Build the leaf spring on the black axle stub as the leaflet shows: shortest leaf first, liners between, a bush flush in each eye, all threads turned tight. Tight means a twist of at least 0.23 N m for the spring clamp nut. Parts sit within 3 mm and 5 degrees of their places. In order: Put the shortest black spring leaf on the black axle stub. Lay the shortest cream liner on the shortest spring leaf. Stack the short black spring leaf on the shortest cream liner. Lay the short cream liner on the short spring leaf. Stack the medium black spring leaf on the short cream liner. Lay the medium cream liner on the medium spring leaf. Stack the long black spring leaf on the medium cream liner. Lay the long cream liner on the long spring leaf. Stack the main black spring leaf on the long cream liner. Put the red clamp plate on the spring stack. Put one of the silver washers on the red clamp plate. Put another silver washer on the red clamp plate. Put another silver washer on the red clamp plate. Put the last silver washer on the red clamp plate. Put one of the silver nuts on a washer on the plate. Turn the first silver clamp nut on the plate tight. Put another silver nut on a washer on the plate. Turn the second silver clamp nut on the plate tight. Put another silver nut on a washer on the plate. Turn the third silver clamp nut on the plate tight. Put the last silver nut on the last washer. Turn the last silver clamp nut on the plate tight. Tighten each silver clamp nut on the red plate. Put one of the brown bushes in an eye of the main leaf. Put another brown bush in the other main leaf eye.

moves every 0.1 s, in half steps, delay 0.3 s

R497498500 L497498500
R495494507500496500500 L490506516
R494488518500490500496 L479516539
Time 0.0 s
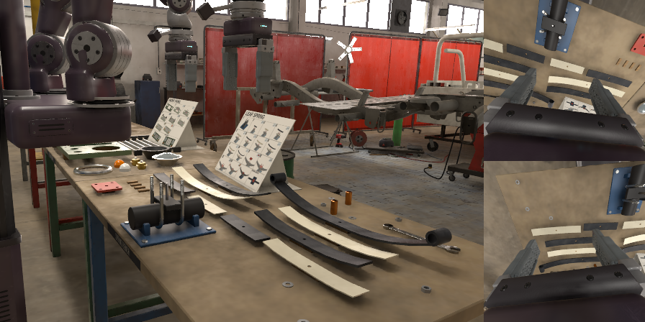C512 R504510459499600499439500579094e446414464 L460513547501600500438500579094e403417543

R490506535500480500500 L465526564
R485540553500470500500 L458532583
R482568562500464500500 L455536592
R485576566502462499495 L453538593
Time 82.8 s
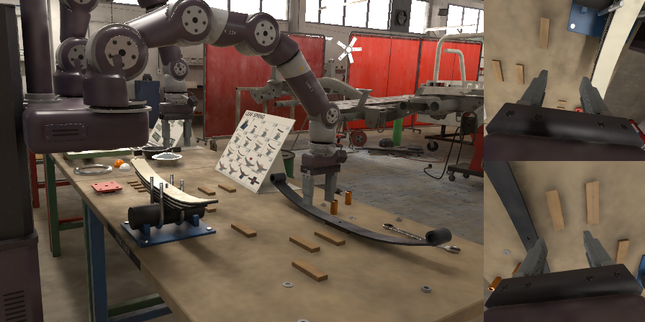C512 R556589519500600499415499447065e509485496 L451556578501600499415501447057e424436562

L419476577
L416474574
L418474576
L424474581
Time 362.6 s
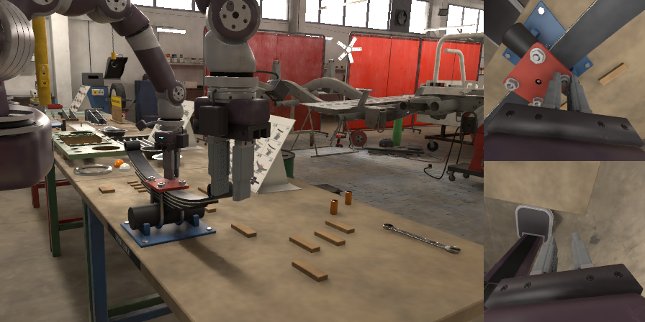C512 R499543389500600501579500439028e461427383 L455572536500600501540499592016e423462505

L498498501502536499500
L498498501500530500500
L500498500500522500500
hold
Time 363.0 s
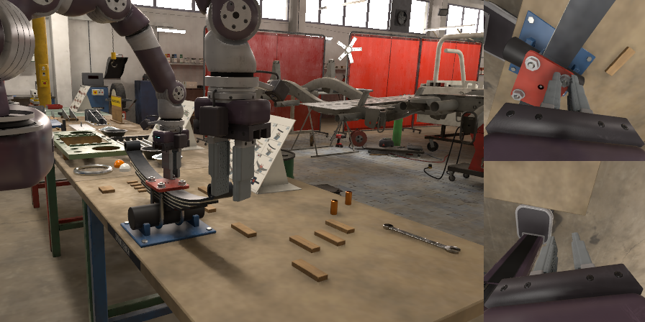C512 R499543389500600501579500439028e461427383 L455572536500600501564499577017e423462505

hold
hold
L500498500500502500510
hold
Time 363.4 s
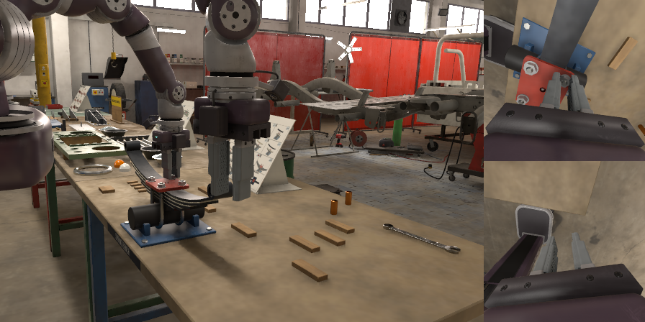C512 R499543389500600501579500439028e461427383 L455572536500600500571500571018e423462505

hold
hold
L496488495500498497500
L495472488500492497500
L495470478500484500500
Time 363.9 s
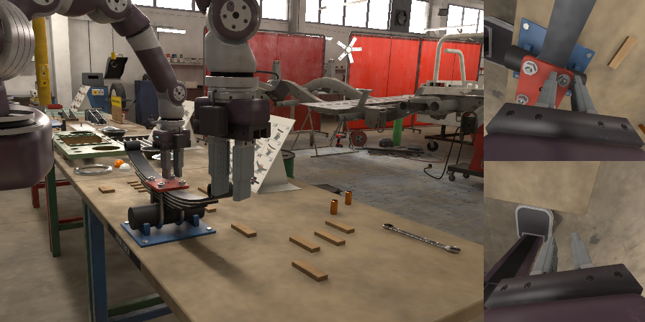C512 R499543389500600501579500439028e461427383 L455572536500600500571500570028e423462505

L494482466498474501500
L493494458498466501503
L493498456500462500500
L492500454500462500500
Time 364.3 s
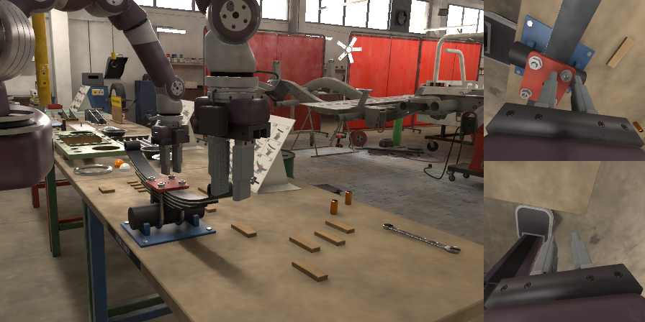C512 R499543389500600501579500439028e461427383 L455568533501600501565499576028e422457502

L492498454500462500500
L492498454498464501500
L493498456498464501500
L493500458500466500500
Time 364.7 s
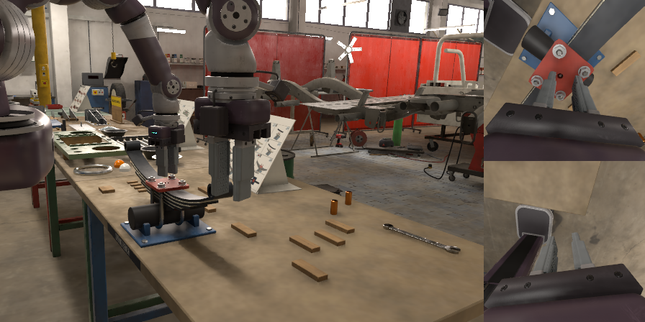C512 R499543389500600501579500439028e461427383 L454568524501600501543499590031e422454497

L493502464500472500500
L495506475500480500500
L497512490
L496518495
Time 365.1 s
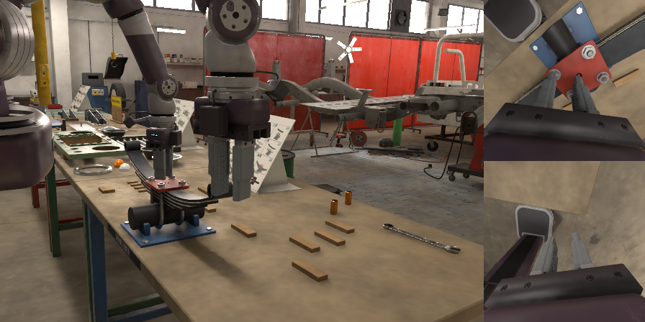C512 R499543389500600501579500439028e461427383 L453568517500600501521499598031e423452494

L499518498
L500512500499500498500
hold
hold
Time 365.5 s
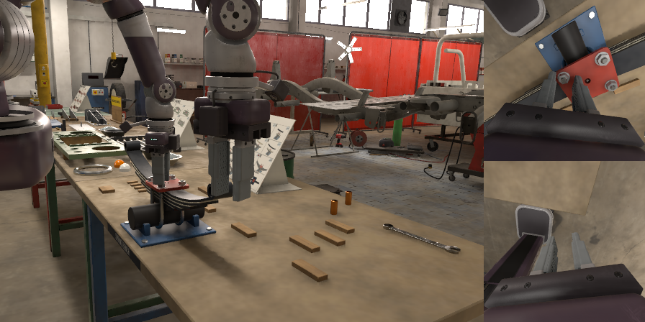C512 R499543389500600501579500439028e461427383 L452570513500600501512499599031e424453493

hold
L497498500500500500469
hold
hold
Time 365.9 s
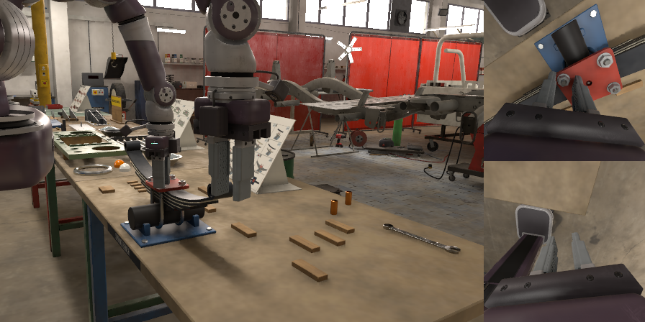C512 R499543389500600501579500439028e461427383 L452572513501600500512500599031e424454493

hold
L498498501500504500500
L498498501500514500500
L498498501500524500500
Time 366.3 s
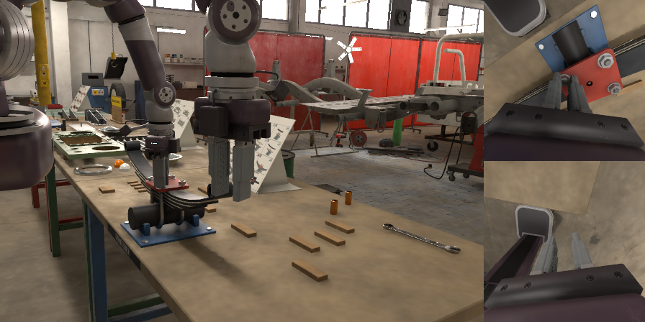C512 R499543389500600501579500439028e461427383 L452572513500600500512500599016e424454493

L498498501502532499500
L498498501502536499500
L498498501502538499500
L498498501500538500500
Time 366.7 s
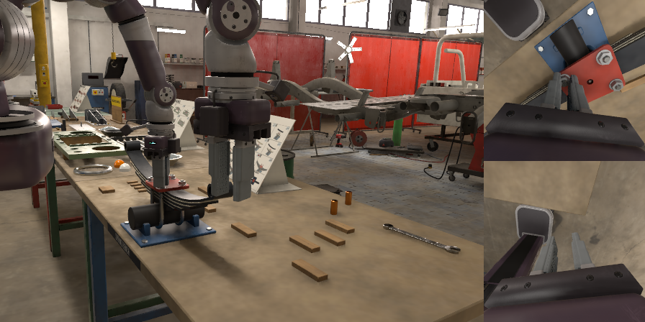C512 R499543389500600501579500439028e461427383 L452572513500600500523500597016e425454493

L498498501500540500500
L498498501500536500500
L498498501502530499500
L498498501502522499500
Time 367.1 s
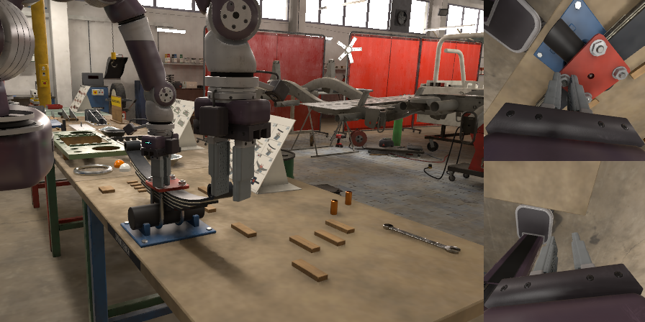C512 R499543389500600501579500439028e461427383 L452572513500600500550500587016e425454493

hold
hold
hold
L498498501500520500500
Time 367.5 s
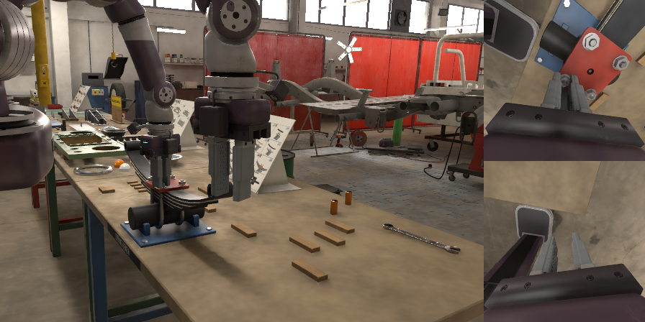C512 R499543389500600501579500439028e461427383 L452572513500600500562499579016e424454493

L498498501500536500500
L498498501500544500500
L500498500502542499500
L500498500502528499500
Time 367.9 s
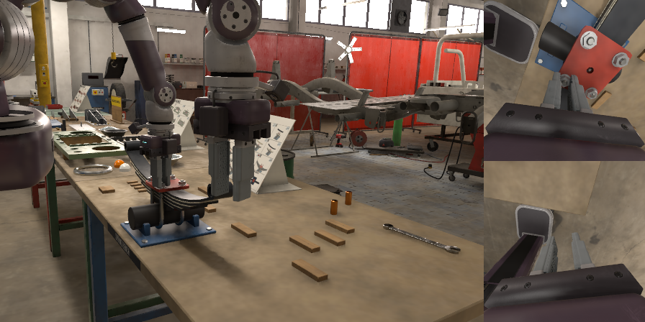C512 R499543389500600501579500439028e461427383 L452572513500600500570500571017e425454493

hold
hold
L498498501500502500510
hold
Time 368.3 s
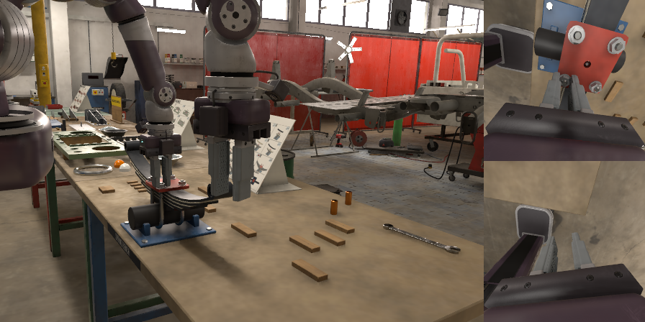C512 R499543389500600501579500439028e461427383 L452572513500600501582499557018e425454493

hold
hold
L497496500500498500500
L495482504500494500500
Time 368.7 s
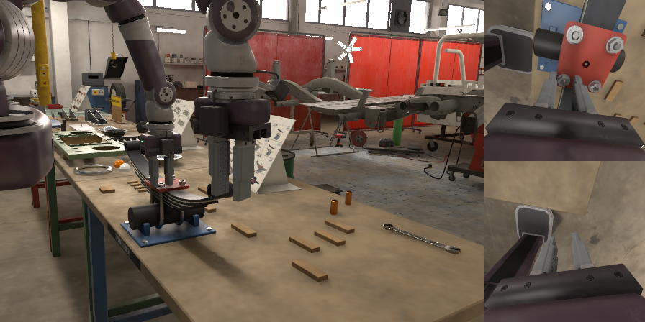C512 R499543389500600501579500439028e461427383 L452572514500600501583499556028e425454493

L491470511500488500500
L484476521500478500500
L478488530500468500503
L475498535500462500500
L476498536500462500500
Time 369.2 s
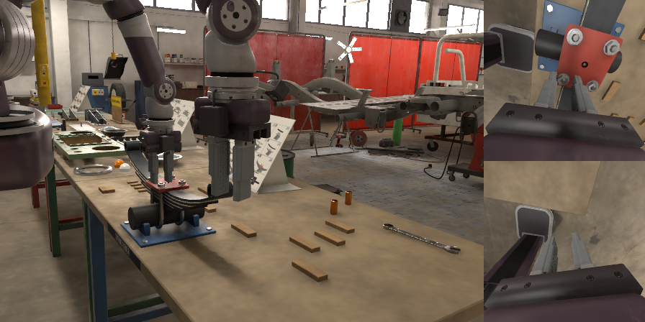C512 R499543389500600501579500439028e461427383 L452569515500600501581499559028e423452493

L476498536500462500500
L476498534500464500500
L478500530500468500500
L483502523500474500500
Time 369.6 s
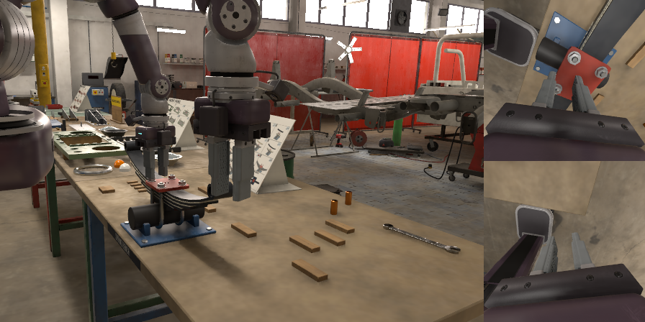C512 R499543389500600501579500439028e461427383 L447568522500600500561500579031e419452498

L490510513500484500500
L495516504
L497518500
L499514498503500500500
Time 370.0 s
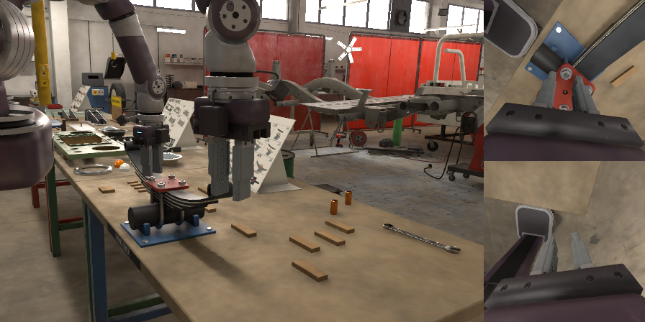C512 R499543389500600501579500439028e461427383 L443568528501600500542500591031e417453502

L499508498
hold
hold
L497498500500500500469
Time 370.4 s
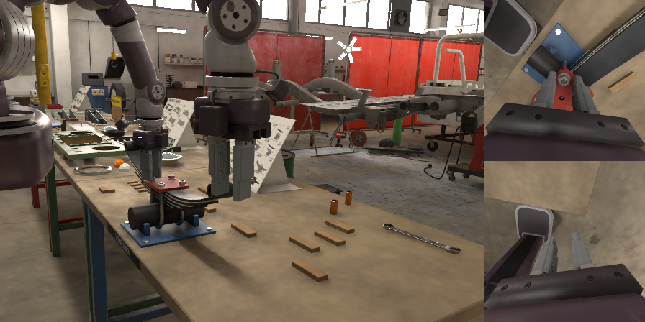C512 R499543389500600501579500439028e461427383 L443572529500600500541500591031e418455502

hold
hold
hold
L500498500500502500500
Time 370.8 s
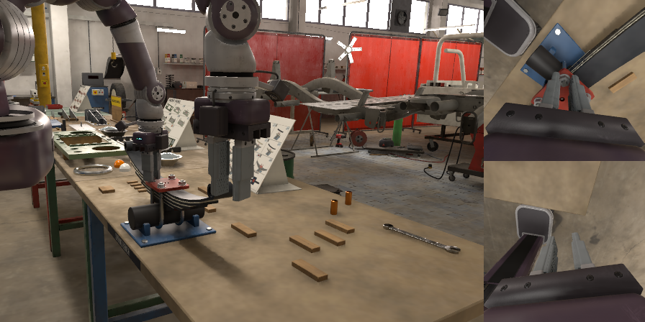C512 R499543389500600501579500439028e461427383 L443572529500600501541499591016e418455502

L500498500500510500500
L500498500500518500500
L500498500500528500500
L500498500500536500500
L500498500499538498500
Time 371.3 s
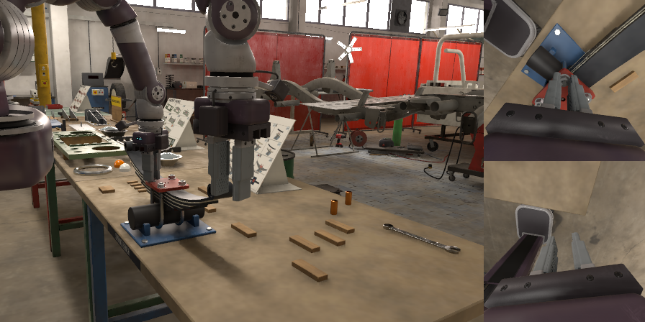C512 R499543389500600501579500439028e461427383 L443572529500600500546500589016e418456502

L500498500500538497500
L498498501502538499500
L498498501502538499500
L500498500500534500500
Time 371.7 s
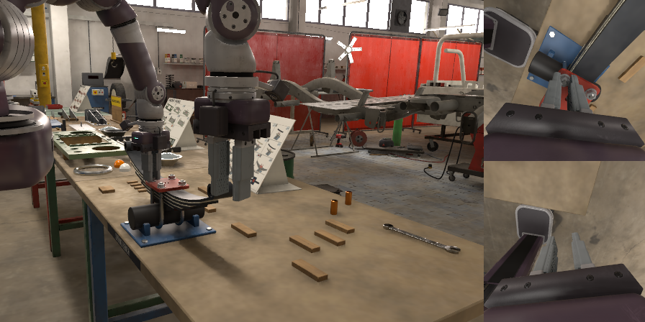C512 R499543389500600501579500439028e461427383 L443572529500600500564500577016e418456503

L500498500500528500500
hold
hold
hold
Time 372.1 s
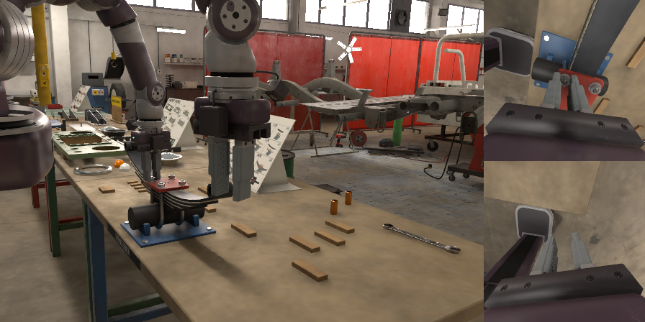C512 R499543389500600501579500439028e461427383 L443572529500600500580500560017e418456503

L498498501502504499511
hold
L499498498500502500500
L497500497
L500490494500498500500
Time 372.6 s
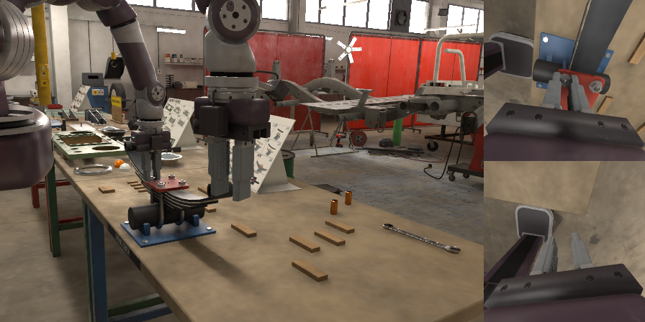C512 R499543389500600501579500439028e461427383 L443572529501600501583499556028e418455503

L504474489500492500500
L512470477500484500500
L521480463500472500500
L526494454500466500503
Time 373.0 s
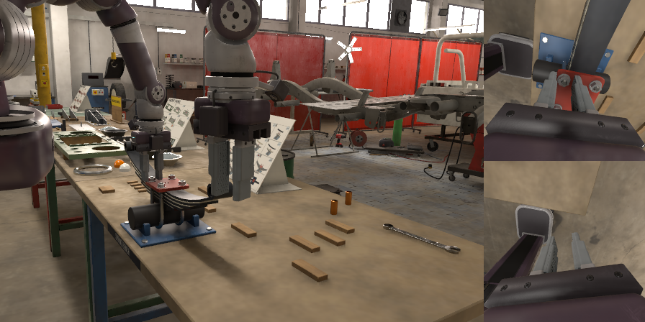C512 R499543389500600501579500439028e461427383 L443571528500600500582499557028e418454501

L529498451500464500500
L526500454500466500500
L521502461500470500500
L513506473499480498500
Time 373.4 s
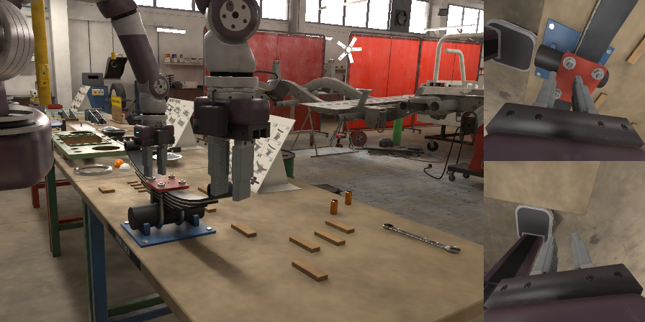C512 R499543389500600501579500439028e461427383 L447568522500600501571499570031e420451497

L505514488
L500518497499498498500
L499518498
L499510498500500500500
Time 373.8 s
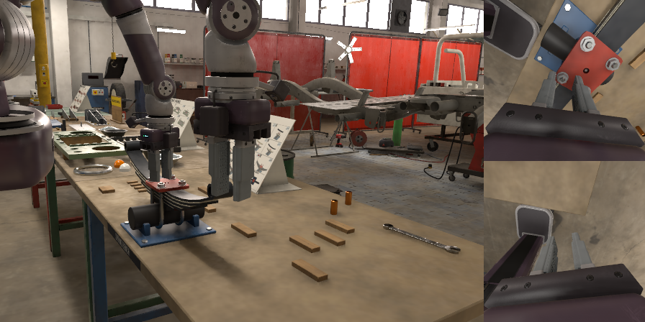C512 R499543389500600501579500439028e461427383 L452569513500600501555499584031e424452493

hold
hold
L497498500500500500469
hold
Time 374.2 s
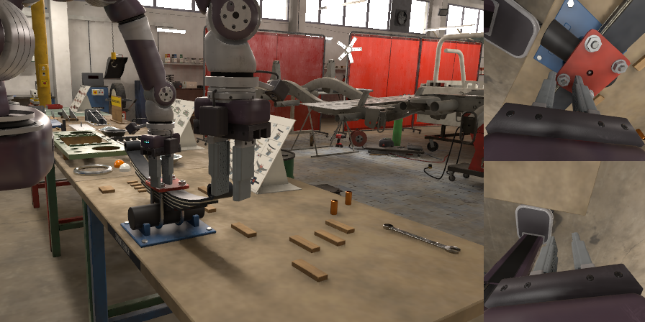C512 R499543389500600501579500439028e461427383 L452572513500600500554499584031e425454493

hold
hold
hold
L498500501502508499500
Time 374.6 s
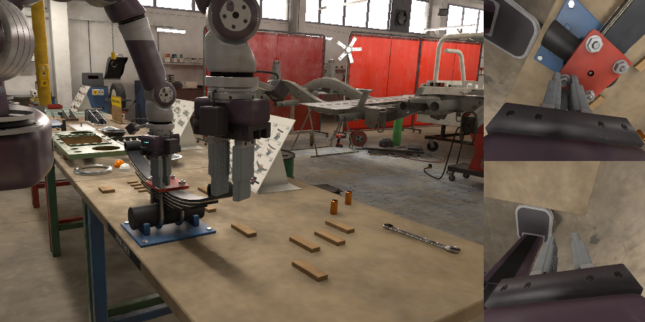C512 R499543389500600501579500439028e461427383 L452572513500600500555500584017e425454493

L498500501502518499500
L498498501500528500500
L498498501500534500500
L498498501500538500500
L498498501500540500500
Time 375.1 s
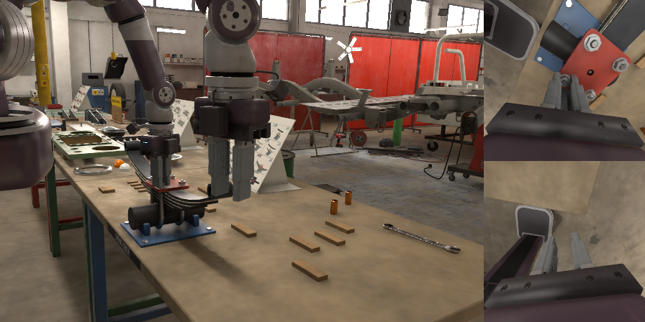C512 R499543389500600501579500439028e461427383 L452572513500600501559499581016e425454493

L500498500500540500500
L500498500502538499500
L500498500502534499500
L498498501500526500500
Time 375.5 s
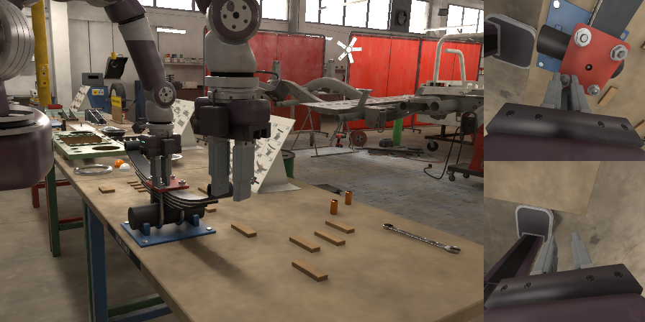C512 R499543389500600501579500439028e461427383 L452572513500600500577500564016e425454493

L498498501500516500500
hold
hold
L500498500500502500510
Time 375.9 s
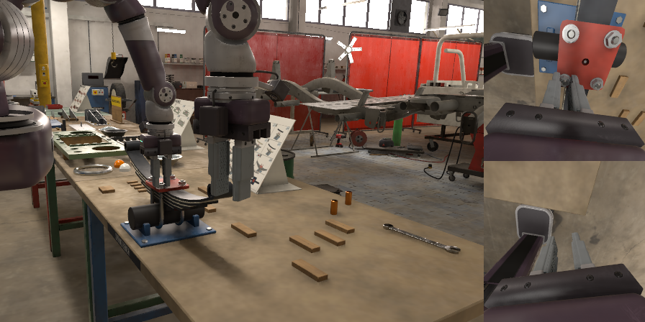C512 R499543389500600501579500439028e461427383 L452572513500600500589500545018e425454493

hold
hold
L497500500
L497496500
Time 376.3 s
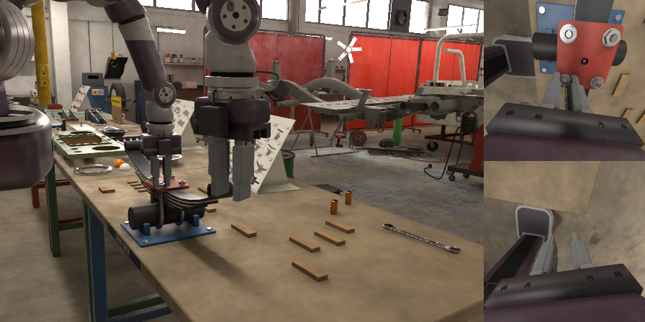C512 R499543389500600501579500439028e461427383 L452572513500600500590500543028e425454493

L501482502500494500500
L507470505502488499500
L516476510502478499500
L523488515500468500503
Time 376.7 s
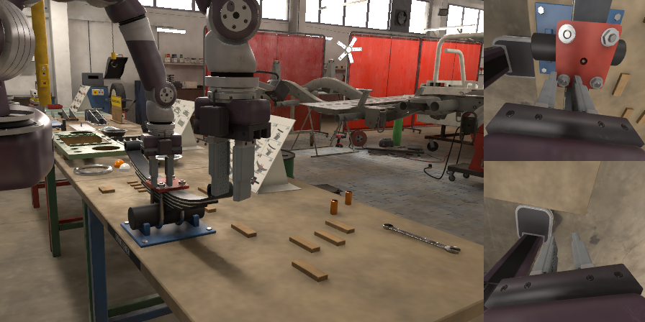C512 R499543389500600501579500439028e461427383 L452572513500600500590500543028e424454493

L528496518497464500500
L528500518499462498500
L527500519500462500500
L526498518500464500500
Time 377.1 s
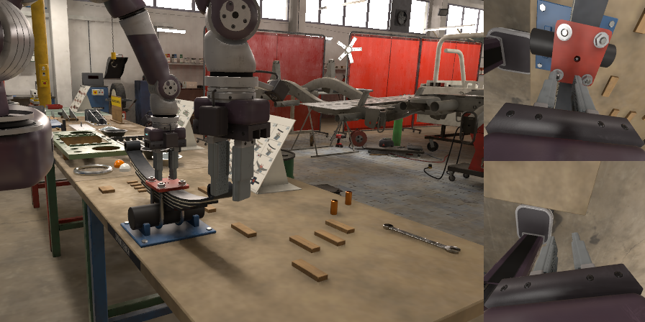C512 R499543389500600501579500439028e461427383 L456568516500600501581499559031e425453493

L523500515500470500500
L518504511502476499500
L511510507502486499500
L501516502
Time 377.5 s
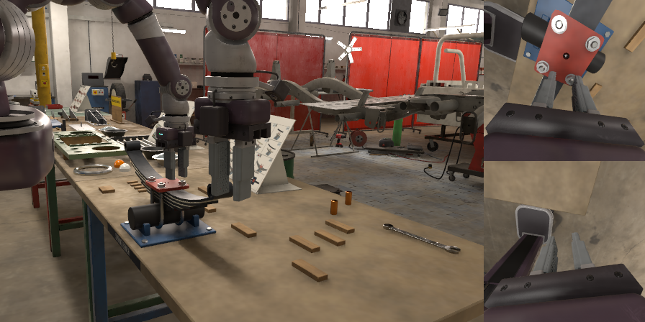C512 R499543389500600501579500439028e461427383 L463568520500600500563500578031e428457495

L500516500
L497514500
L497508500
hold
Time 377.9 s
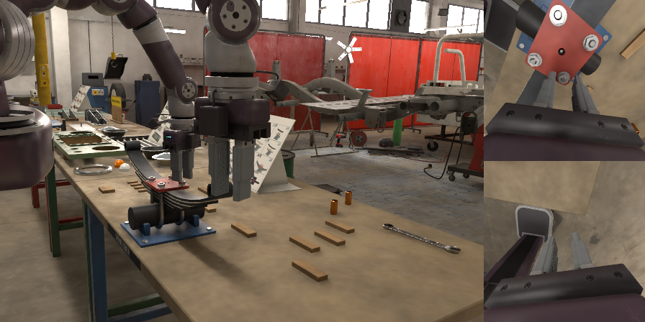C512 R499543389500600501579500439028e461427383 L465570521500600500556500583031e429460496

hold
L499498498500498500469
hold
L499498498500500500500
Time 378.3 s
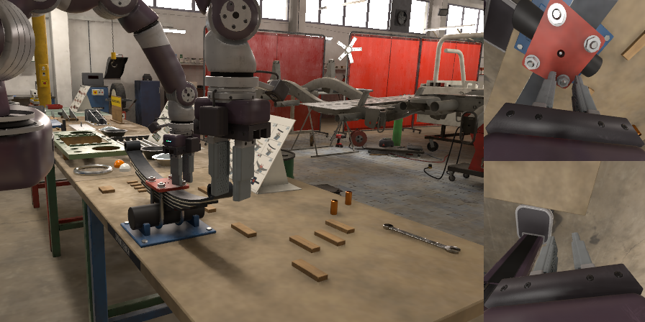C512 R499543389500600501579500439028e461427383 L465572521500600500556499583031e429460496

hold
L500498503502502499500
L500498503502508499500
L500498503502518499500
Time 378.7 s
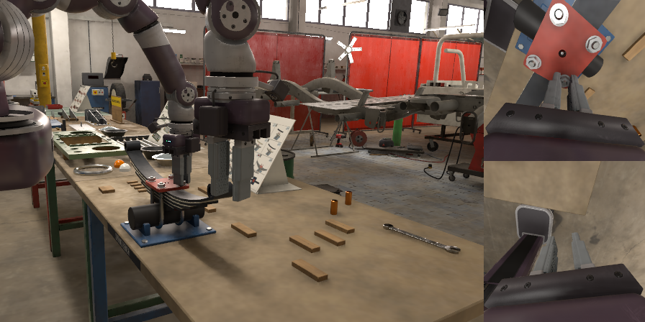C512 R499543389500600501579500439028e461427383 L464572521500600500555500583016e429461496

L498498501500528500500
L498498501500536500500
L498498501500540500500
L498498501502540499500
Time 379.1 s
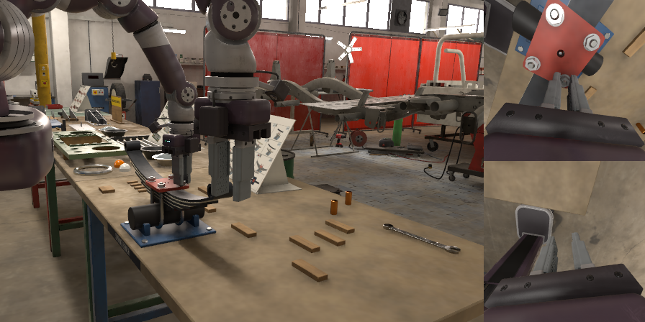C512 R499543389500600501579500439028e461427383 L465572521500600500564500577017e429460496

L498498501502540499500
L500498500500538500500
L500498500500532500500
L500498500500526500500
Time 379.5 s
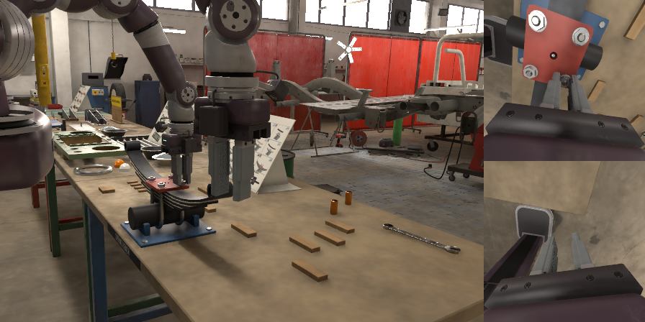C512 R499543389500600501579500439028e461427383 L464572521500600501580499560018e429460496

hold
hold
L498498501500502497500
hold
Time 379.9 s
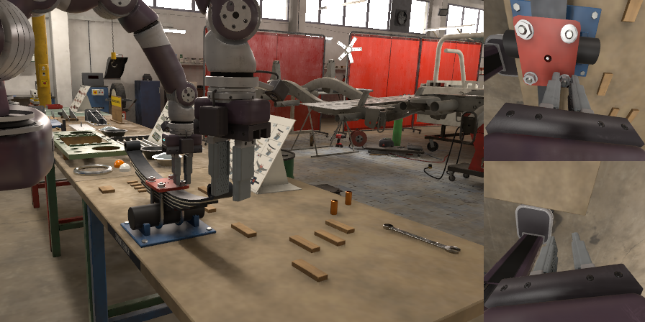C512 R499543389500600501579500439028e461427383 L465572521500600500590500543018e430460496

hold
L498498501500500500510
hold
hold
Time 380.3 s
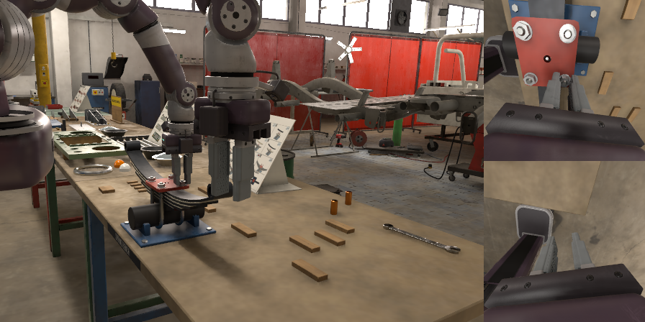C512 R499543389500600501579500439028e461427383 L465572521501600500591499542018e429460496

hold
L499494498
L499470498
L502450499502494499500
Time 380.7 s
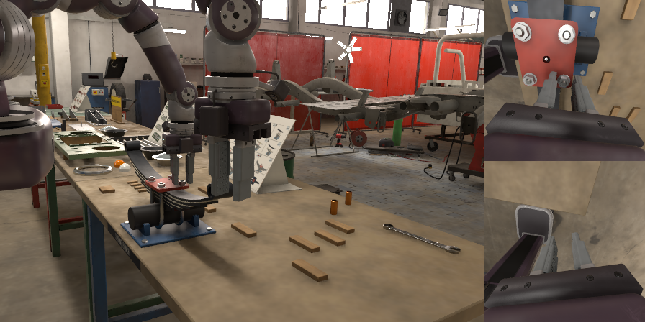C512 R499543389500600501579500439028e461427383 L465572521500600500591500542028e429460496

L513456500500468494500
L524476498498438489500
L533496498497420487500
L534506500495418485503
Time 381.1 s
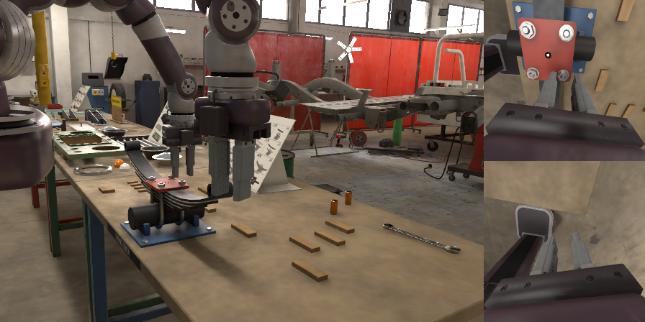C512 R499543389500600501579500439028e461427383 L465565521501600501589498545028e428456495

L534510500494418484500
L533512501493416482500
L531514500491416484500
L531514500488418484500
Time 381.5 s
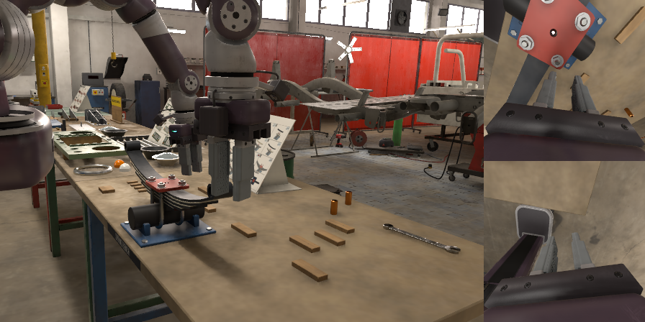C512 R499543389500600501579500439028e461427383 L473565521512599501545493589031e428456494

L531514500486418483500
L531516500484418482503
L533514498483420480500
L531514500482420479503
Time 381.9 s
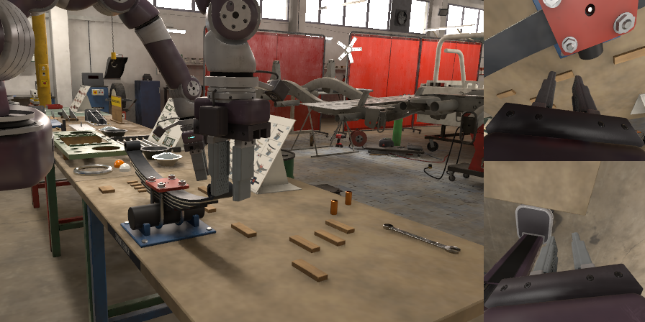C512 R499543389500600501579500439028e461427383 L479568521521598503493498600031e430459494

L531514500477420480500
L531514500475420480500
L531514500473424481500
L531514500472424479500
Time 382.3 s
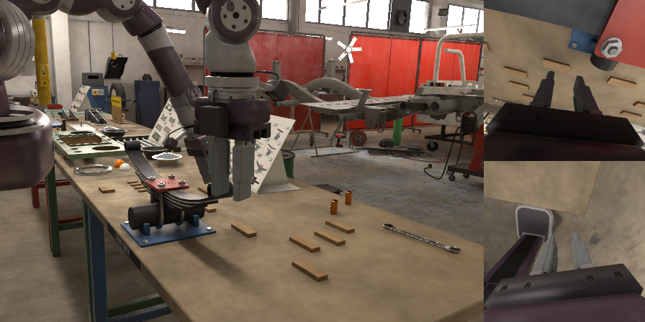C512 R499543389500600501579500439028e461427383 L487572521533594506435518574036e432463494

L530514498469426479500
L530514498465426477503
L531514500462426477500
L531514500461428479500
